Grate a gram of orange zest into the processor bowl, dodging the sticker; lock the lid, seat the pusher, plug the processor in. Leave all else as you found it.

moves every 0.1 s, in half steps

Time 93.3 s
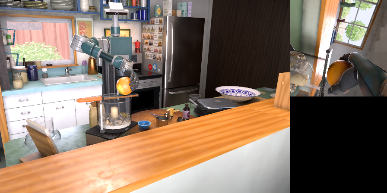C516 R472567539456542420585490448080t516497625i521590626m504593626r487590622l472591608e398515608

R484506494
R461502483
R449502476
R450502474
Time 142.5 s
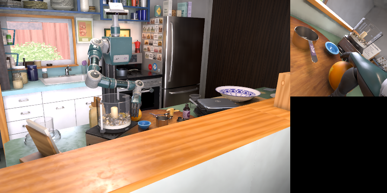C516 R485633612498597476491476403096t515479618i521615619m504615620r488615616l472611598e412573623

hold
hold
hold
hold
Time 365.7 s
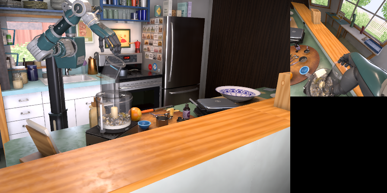C516 R456519526509595529590505457076t515501624i521592625m504593625r487592622l472594607e365519544

hold
hold
hold
hold
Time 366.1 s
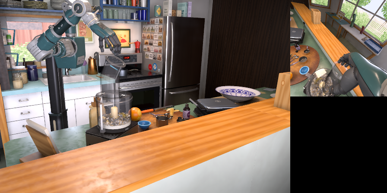C516 R456519526509595529590505457076t515501624i521592625m504593625r487592622l472594607e365519544

hold
hold
hold
hold
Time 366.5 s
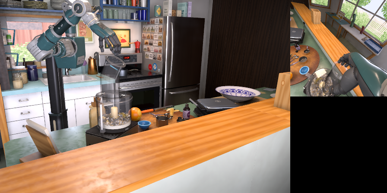C516 R456519526509595529590505457076t515501624i521592625m504593625r487592622l472594607e365519544

hold
hold
hold
hold
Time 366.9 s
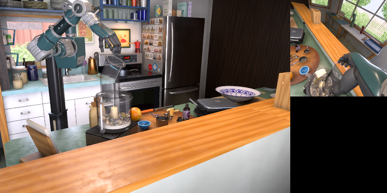C516 R456519526509595529590505457076t515501624i521592625m504593625r487592622l472594607e365519544

hold
hold
hold
hold
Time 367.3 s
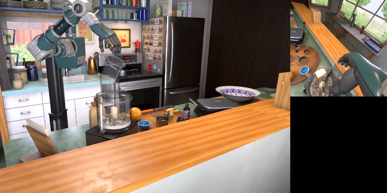C516 R456519526509595529590505457076t515501624i521592625m504593625r487592622l472594607e365519544

hold
hold
hold
hold
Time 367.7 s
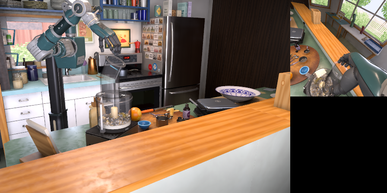C516 R456519526509595529590505457076t515501624i521592625m504593625r487592622l472594607e365519544

hold
hold
hold
hold
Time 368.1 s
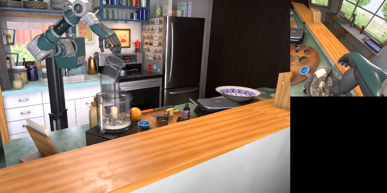C516 R456519526509595529590505457076t515501624i521592625m504593625r487592622l472594607e365519544

hold
hold
hold
hold
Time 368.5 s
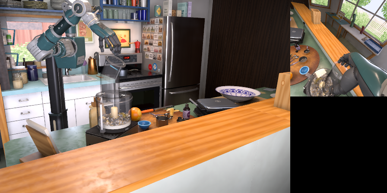C516 R456519526509595529590505457076t515501624i521592625m504593625r487592622l472594607e365519544

hold
hold
hold
hold
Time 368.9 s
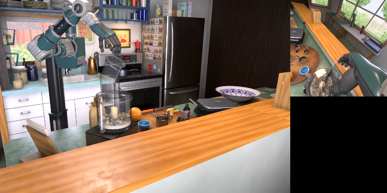C516 R456519526509595529590505457076t515501624i521592625m504593625r487592622l472594607e365519544

hold
hold
hold
hold
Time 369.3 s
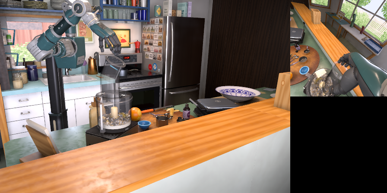C516 R456519526509595529590505457076t515501624i521592625m504593625r487592622l472594607e365519544

hold
hold
hold
hold
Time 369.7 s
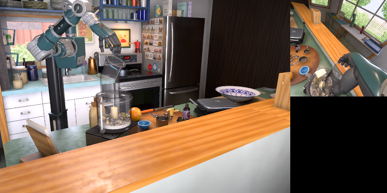C516 R456519526509595529590505457076t515501624i521592625m504593625r487592622l472594607e365519544

hold
hold
hold
R499488502t500496500i500504500m500504500r500504500l500503499
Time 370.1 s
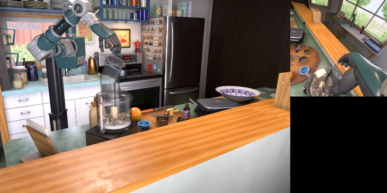C516 R456519526509595529590505457076t515501624i521592625m504593625r487592622l472594607e365519544

R502478497500498500500t500498500i500502500m500502500r500502500l500501499
R512486489501494510500t500493500i500507500m500506500r500507500l500505498
R523500484501490520500t500498500i500502500m500501500r500502500l500502499e564466509
R528514483501488527500t500494500i500506500m500506500r500507500l499507497
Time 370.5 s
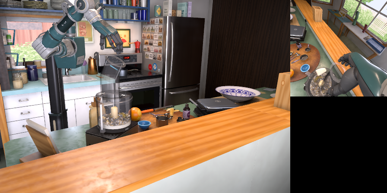C516 R458517523500595530591512461087t515496624i521598625m504597625r487598622l473596606e374515545

R527522482502488530500t500498500i500502500m500503500r500502500l499504498
R527528482502486530500t500494499i500506499m500508500r500507500l499507496
R524526482502486530500t500498500i500501500m500502500r500502500l500503499
R514528490499488526500t500493498i500506498m500507499r500507499l500506497
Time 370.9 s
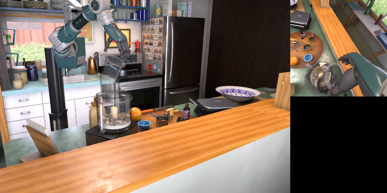C516 R463522519479593531590531470096t515491624i521603625m504603625r487603622l472602604e393507551

R504528501499492519500t500498500i500501500m500501500r500501500l500501500
R492526504500494514500t500495498i500505498m500506499r500506498l501503498
R486524507501496510500m500503499r500503499l500504497
R485522512499496504500t500492495i500508495m500509495r500509495l500508494
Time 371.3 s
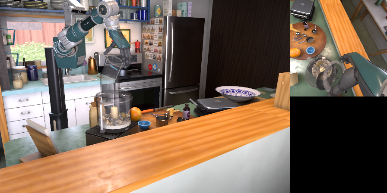C516 R463528519463588530586545476096t515485622i521608623m504609624r487609620l472606601e399506554

R488520514499498504500t500487493i500512493m500512492r500512492l500508494
R493512510t503484490i500512492r501509493l499510492
R497504508t500489493i500510492m500510493r500508494l499509492
Rt501495496r500506496
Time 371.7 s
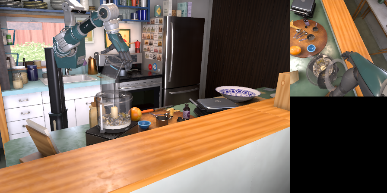C516 R462531519461587530585547477096t516471614i521619616m504620617r488620613l471616593e397508552

Rt498501500i500496503m500497503r500498502l501496504
Rt499508504i500490507m500488508r500490507l501489509
Rt499513508i500489508m500487509r500488508l501489509
Ri500488507m500487507r500488507l500489508
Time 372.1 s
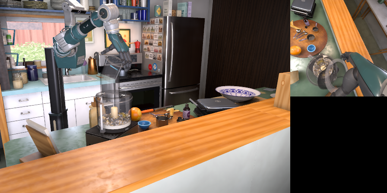C516 R462531520461587530585546477096t515475616i521614619m504614621r488614617l472610598e397508552

Rt500507504i500489506m500488504r500489504l500490507
Rt500504502i500488504m500488502r500489502l500490506
Rt500500501i500489502m500489500r500490501l500493504
Rt500499499i500498501m500498500l500497501
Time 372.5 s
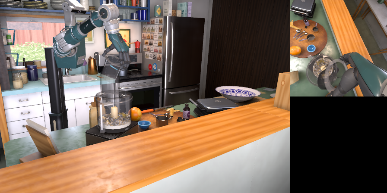C516 R462531520461587530586546477096t515481620i521602625m504599625r488600621l472598606e397508552

Rt500512502i500498501m500499500
Rt500521504i499494502m500498500
Rt500521504i499489503m500495500
Rt500515503i499486504
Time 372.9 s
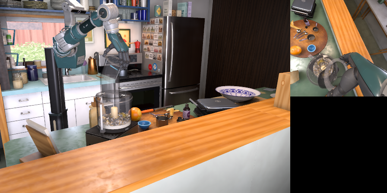C516 R462531520461587530586546477096t515489622i522607624m503599625r488598622l472597606e397508552

Rt500512502i499483505m501493501
Ri498481505
Ri498483505
hold
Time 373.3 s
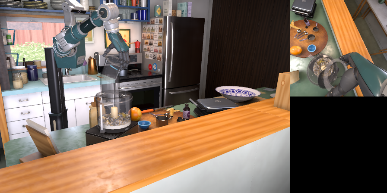C516 R462531520460587530585547477096t516487622i522606624m504598626r488597622l472597606e398508553

hold
Rt499515502i498485504m501495500
hold
hold
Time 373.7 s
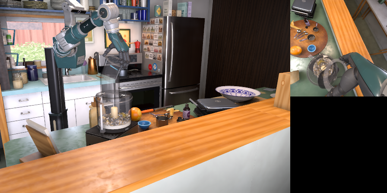C516 R462531520461587530586547477096t515487622i522606624m504598626r488597622l472597606e398508553

hold
hold
hold
Rt498513502
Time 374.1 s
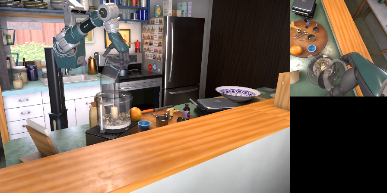C516 R462531520461587530585547477096t516487622i522606624m504598626r488597622l472597606e398508553

hold
hold
Ri498484504
hold
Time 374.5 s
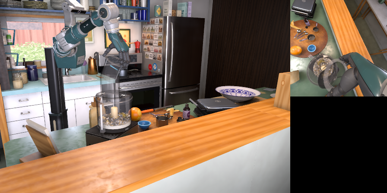C516 R462531520460587530585547477096t515486622i522606624m504598626r488597622l472597606e398508553

hold
hold
hold
hold
